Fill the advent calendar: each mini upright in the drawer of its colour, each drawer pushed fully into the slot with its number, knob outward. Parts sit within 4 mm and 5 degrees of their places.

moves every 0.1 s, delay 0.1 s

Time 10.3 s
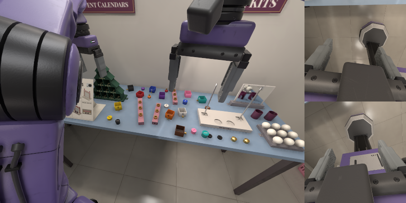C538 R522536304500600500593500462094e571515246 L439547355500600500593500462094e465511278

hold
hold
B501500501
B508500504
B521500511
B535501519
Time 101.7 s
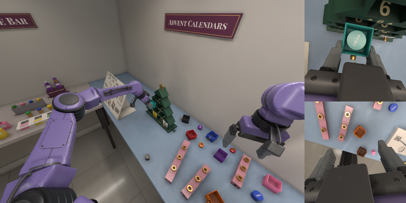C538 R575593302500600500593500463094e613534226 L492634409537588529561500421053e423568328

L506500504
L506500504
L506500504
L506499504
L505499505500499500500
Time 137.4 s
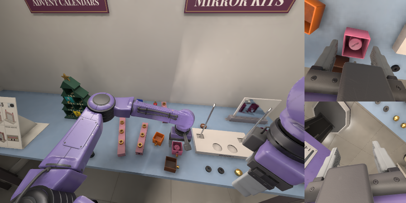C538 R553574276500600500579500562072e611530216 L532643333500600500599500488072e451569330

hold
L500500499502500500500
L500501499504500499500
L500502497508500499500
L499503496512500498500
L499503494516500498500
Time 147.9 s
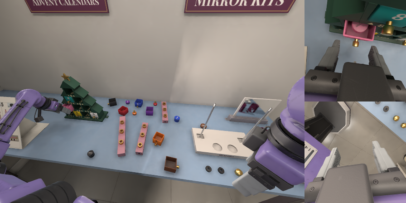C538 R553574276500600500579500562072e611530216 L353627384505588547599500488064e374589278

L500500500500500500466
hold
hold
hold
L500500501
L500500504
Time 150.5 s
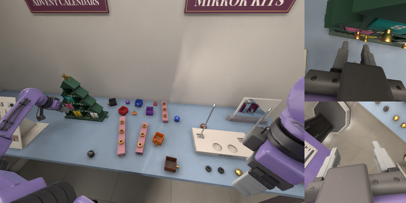C538 R553574276500600500579500562072e611530216 L353628386505588547599500488030e374587280

L500500499500500500514
L499500495
L500500490
L506499488499500500500
L516499488498500500500
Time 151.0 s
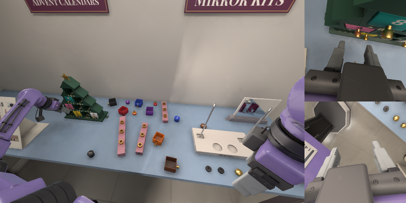C538 R553574276500600500579500562072e611530216 L354628384505588547599500488044e374589278

L533499489496500500500
L548499489494500501500
L560498489493500501500
L567498490492500501500
L571497492492500500500
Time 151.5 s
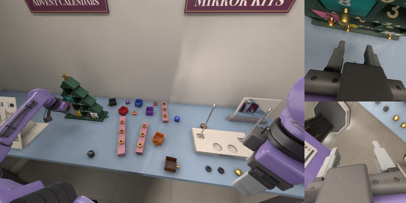C538 R553574276500600500579500562072e611530216 L372627380504592540599501488044e373590275

L573497494492500500500
L573498498491500500500
L573498501491500501500
L572498506491501501500
L572499509492501501500
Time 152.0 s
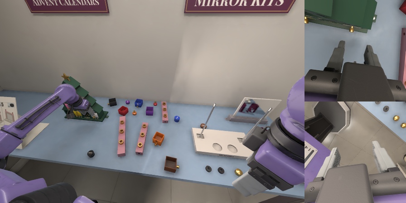C538 R553574276500600500579500562072e611530216 L402626379503596529599500489044e375583284

L571500514492501500500
L570501517492500500500
L568504522492500500500
L566506525492500501500
L564510529492500501500
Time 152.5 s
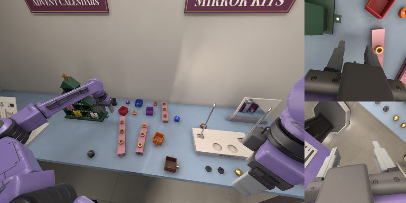C538 R553574276500600500579500562072e611530216 L431627387502599517599500488044e388571305

L562512532492500501500
L559515535493500500500
L557517536493500500500
L550518534494500500500
L542518529494501500500
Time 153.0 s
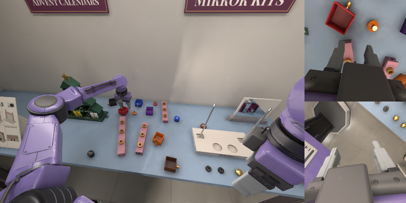C538 R553574275500600500579500562072e611530216 L455633401500600505599500489044e415566325

L529515520495501500500
L517512512
L507507505499500500500
L501503502
hold
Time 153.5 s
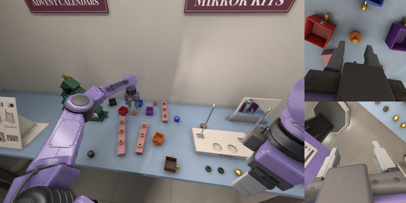C538 R553574276500600500579500562072e611530216 L463638406500600500599500488044e430570329

hold
hold
hold
L500505500
L500511500
L500520500
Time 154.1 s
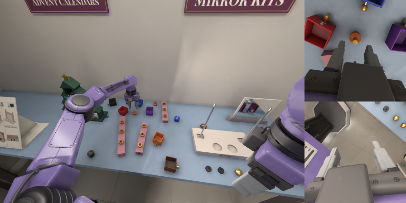C538 R553574276500600500579500562072e611530216 L463639406500600500599500488044e430571330

L500525500
L500524500
L500518500
hold
L500504499500500500500
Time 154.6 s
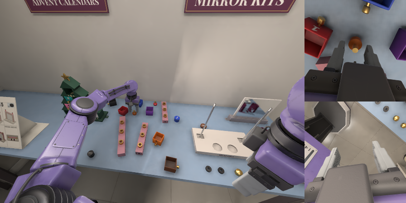C538 R553574275500600500579500562072e611530216 L463648406500600500599500488044e431575330

hold
hold
L500500500
hold
L500500500500500500466
hold
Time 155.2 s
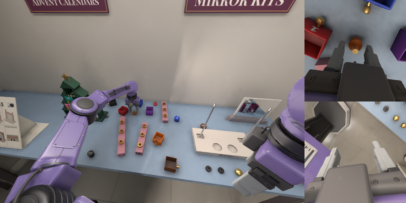C538 R553574276500600500579500562072e611530216 L463648406500600500599500488023e431575330

hold
hold
L500496500
L500490500500500500497
L503482497500501500500e494494499
L507475490500503500500
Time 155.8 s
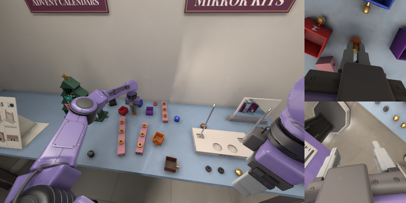C538 R553574275500600500579500562072e611530216 L463646406500600500599500488012e431574330

L516471479500505500500
L525470466500507500500
L534472454500509500500
L540477446499509500500e481479491
L542483443499509500500
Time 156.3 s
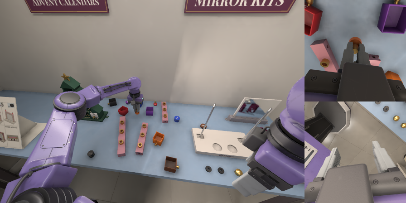C538 R553574276500600500579500562072e611530216 L474634392500600501598500478012e422565327

L544489441499508500500
L544493441499508500500
L545497441499508500500e504489498
L545500441499509500500e508492500
L545502441499509500500e514493502
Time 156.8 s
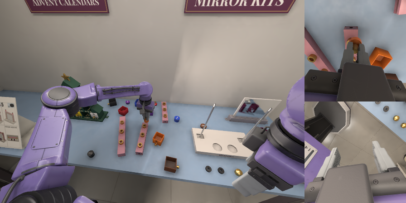C538 R553574276500600500579500562072e611530216 L492631368500600501594500467012e422559325

L543503445499509500500e518493503
L538504451499508500500e519494503
L529505462499507500500
L518506476500506500500
L509505488
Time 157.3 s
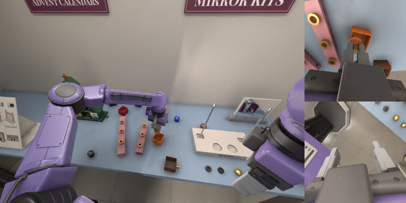C538 R553574276500600500579500562072e611530216 L506633350499600500590501456012e428556326

hold
L501501499499501499500
L500500500
hold
L500500500500500500500
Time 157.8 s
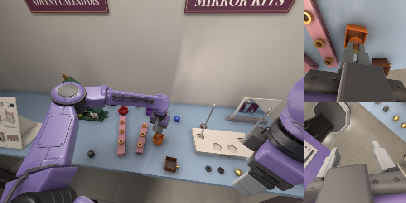C538 R553574276500600500579500562072e611530216 L507633349500600500589500454012e429557327

L500501500
L499505500
L499510499
L499519499500501500500
L500526499
L500529500e504515505
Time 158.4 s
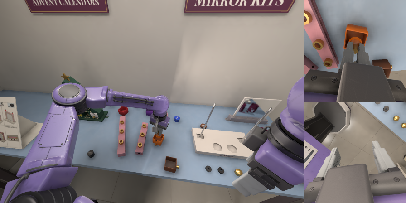C538 R553574276500600500579500562072e611530216 L507638348500600500589500454012e430559327

L500527500e503514504
L500520500e502511503
L500513500e502507502
L500507500
hold
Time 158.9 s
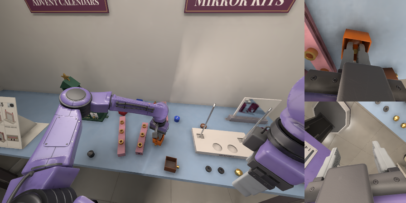C538 R553574276500600500579500562072e611530216 L507647348500600500589500454012e431563328

hold
hold
L500500500500500500509
hold
hold
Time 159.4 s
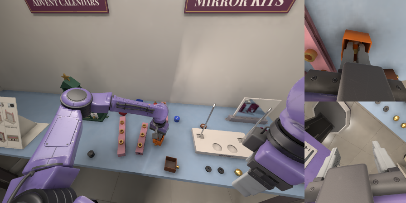C538 R553574276500600500579500562072e611530216 L507647348500600500589500454021e431563329

hold
L500497500
L500492500
L500488500
L500485499
L500487499
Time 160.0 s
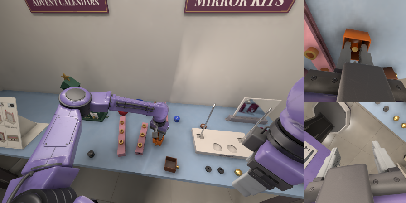C538 R553574276500600500579500562072e611530216 L507644348500600500589500454021e430562328

hold
hold
hold
hold
L499499499502500499540
L499498498504500498540
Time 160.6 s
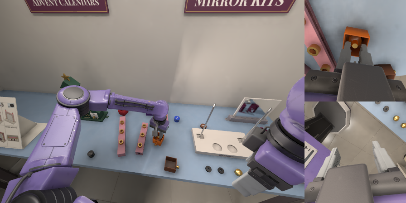C538 R553574276500600500579500562072e611530216 L507642348500600500589500454026e430560328

L497496495509500496540
L495495492513500494515e479497494
L495496491517500492500
L495499491519500490500
L496501493520500489500
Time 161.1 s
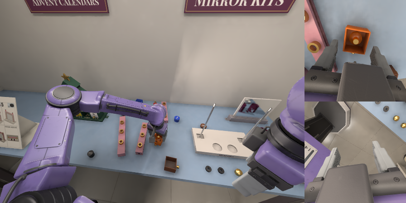C538 R553574276500600500579500562072e611530216 L505641346509598519589501454072e422559325

L498502496519500489500
L500502498517500491500
L502502500514500492500e490507498
L501510501
L501519500
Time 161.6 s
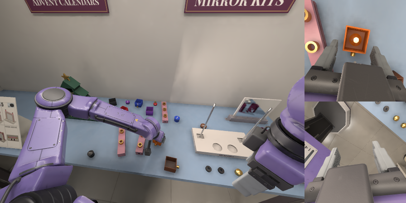C538 R553574276500600500579500562072e611530216 L505642345521589541589500454072e416560324

L500522500
L500519500501500500500
hold
L500505500
hold
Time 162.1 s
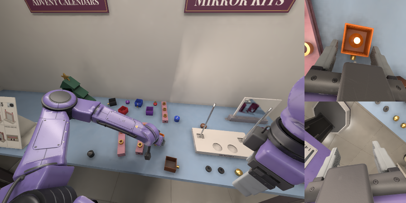C538 R553574276500600500579500562072e611530216 L505648345521588542589500454072e418563325

hold
hold
L500500500500500500478
hold
hold
hold
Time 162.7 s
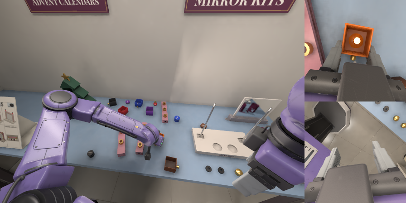C538 R553574276500600500579500562072e611530216 L505649345521588542589500454053e418563325

L500498500
L500494500
L499489500
L497485501500501500500
L495482502e487495494
L492480503e483498493
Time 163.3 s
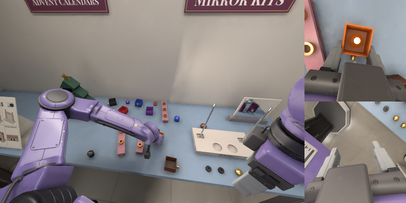C538 R553574276500600500579500562072e611530216 L504644345522588542589500454053e416561324

L490480504500501500500e481498492
L488480505e480495490
L488481505500502500500
L487481506
L487481505
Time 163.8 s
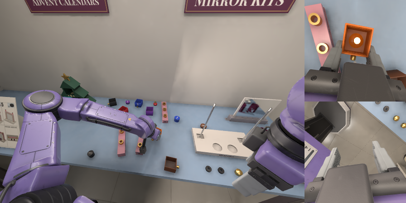C538 R553574276500600500579500562072e611530216 L500636347523588541588500452053e408560320

L487481506500501500500
L487482506
L487483507500501500500
L487483507
L487483507500501500500
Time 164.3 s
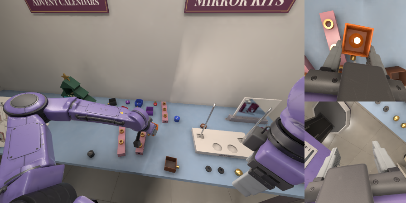C538 R553574276500600500579500562072e611530216 L494629349523588541587500451053e401560315

L486483507
L486484507
L486484508500501500500
L486484508
L486484508
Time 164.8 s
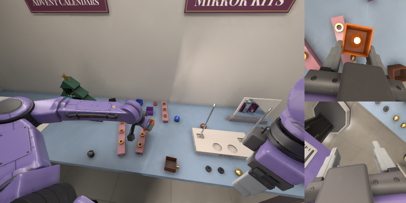C538 R553574276500600500579500562072e611530216 L489622353524588541586500450053e395561310

L486484508
L487484508500501500500
L487484508
L486484508
L486484509
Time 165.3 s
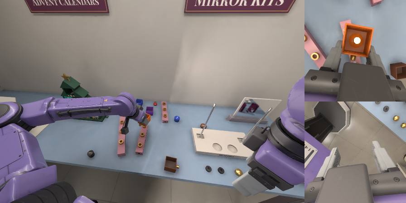C538 R553574276500600500579500562072e611530216 L483615356524588540586500449053e390563306

L486485509500501500500
L487485508
L487485508
L487484508500501501500
L487483508
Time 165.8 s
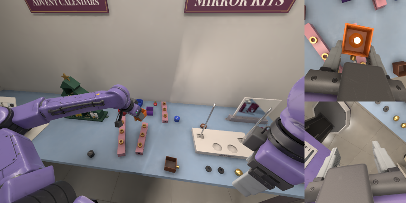C538 R553574276500600500579500562072e611530216 L477609359525588540585500448053e387564303

L487484508500501500500
L488483508
L488483508500501500500
L488483508
L488483508
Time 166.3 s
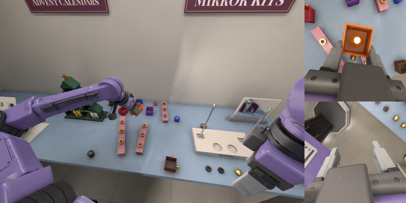C538 R553574276500600500579500562072e611530216 L472602363525588539584500446053e385565301

L488483508500501500500
L488483508
L488482508501501500500
L489482508501501500500
L489483507500501500500
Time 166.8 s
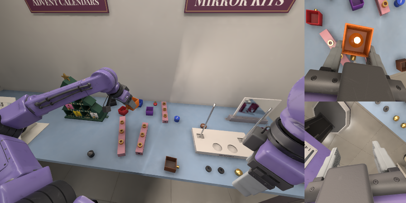C538 R553574276500600500579500562072e611530216 L467595366526588539584500445053e384565300

L490485506500501500500
L493488505500501500500
hold
hold
hold
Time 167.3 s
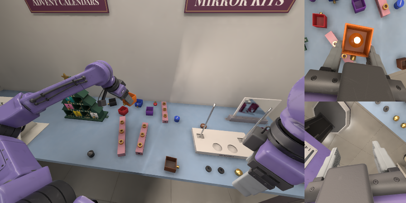C538 R553574276500600500579500562072e611530216 L464591368526588539583500444053e384564299

hold
B500500505
B500500518
L499500500 B500500537
R498500501 L497500500 B500500552
L496500500 B500500561
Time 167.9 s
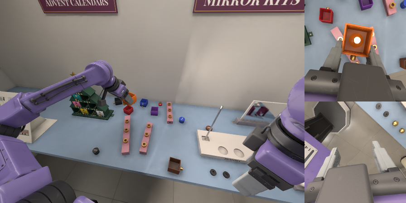C538 R553574276500600500579500562072e611530216 L464591368526588539583500444053e384564299

B500500561
B500500555
B500500541
L502499499 B500500523
R502500499 B504500506
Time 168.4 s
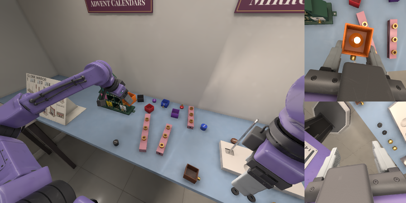C538 R553574276500600500579500562072e612530217 L464591368527588539583500444053e384565299

R502500499 L503499500 B516500499
B532500498
B545500499
B551500499
L501503504 B549500500
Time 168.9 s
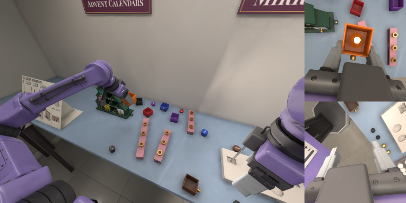C538 R553574275500600500579500562072e611530216 L464590368526588539583500444053e384564299

B540500500
B524500500
B508500503
B500500515
B499500533
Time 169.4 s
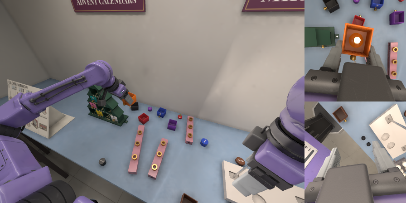C538 R553574276500600500579500562072e611530216 L464591368526588539583500444053e384564299

L498500500 B500500550
R499501504 L498502503 B500500559
R499500503 B500500560
B500500554
R500499497500500500500 B500500540
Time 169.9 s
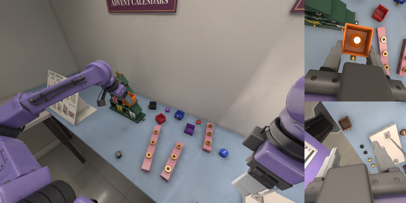C539 R553574276500600500579500562072e611530216 L464591368526588539583500444053e384565298

B500500521
L503499501
L504500501
hold
hold
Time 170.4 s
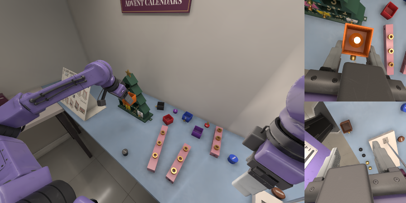C538 R553574276500600500579500562072e611530216 L464591368526588539583500444053e384564299

hold
hold
hold
L500500501
L498500504
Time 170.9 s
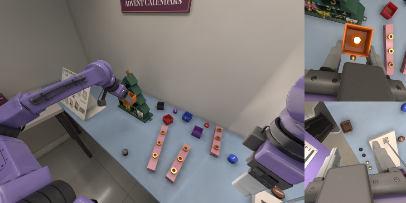C538 R553574276500600500579500562072e611530216 L464591368526588539583500444053e384564299

L494500509
L488501519500501500500
L482503529500502500500
L476504538500502500500
L473504543500502500500
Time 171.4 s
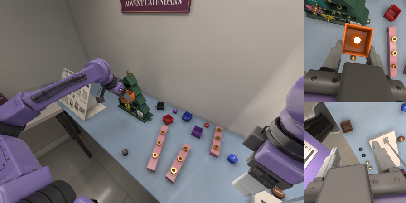C538 R553574276500600500579500562072e611530216 L459591377527588538582500443053e385564300

L472504545500502500500
L473504543
L477502538501502500500
L483502531
L491500522
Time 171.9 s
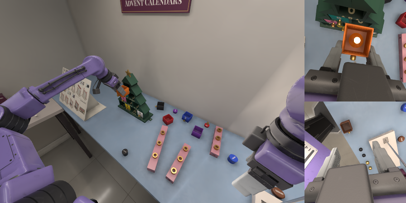C538 R553574276500600500579500562072e611530216 L449593393528588537580500440053e389562304

L498500514
hold
hold
hold
L500500500
hold
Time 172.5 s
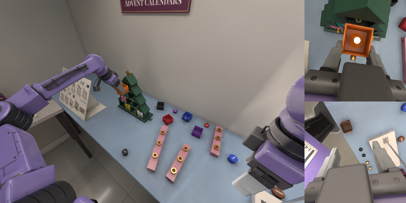C538 R553574276500600500579500562072e611530216 L448593397528588538580500440053e390561306

hold
L501500501
L502499503
L503499504
L504499505
L505500506
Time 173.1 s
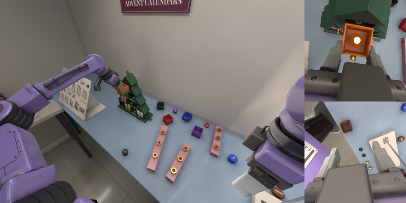C538 R553574276500600500579500562072e611530216 L449593398528588538580500440053e391560306

L505500506
L505499506
L505499506
L505499506
L504500506
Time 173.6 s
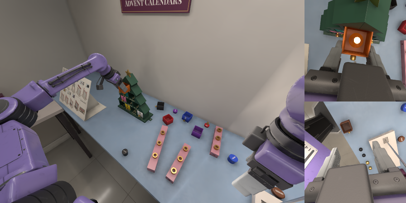C538 R553574276500600500579500562072e611530216 L451593401528588538580500440053e394558309

L505500506
L505500506
L505499506
L505499505
L505500505
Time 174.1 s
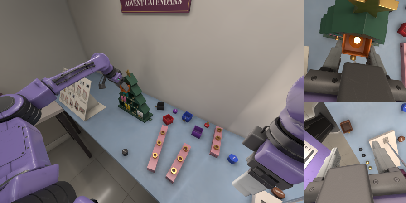C538 R553574276500600500579500562072e611530216 L453593403528588538580500440053e397557310

L504500506
L503500505
hold
hold
hold
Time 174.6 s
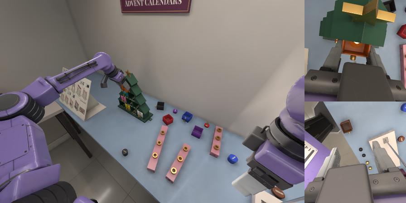C538 R553574276500600500579500562072e611530216 L454593405528588538580500440053e398556312

hold
L500500500500501500511
hold
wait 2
L499500498
L497501496
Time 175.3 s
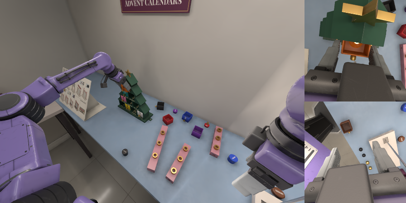C538 R553574276500600500579500562072e611530216 L454593405528588537580500439064e398556312

L494503491
L489506486
L488507484e483512489
L489506485
L492503490
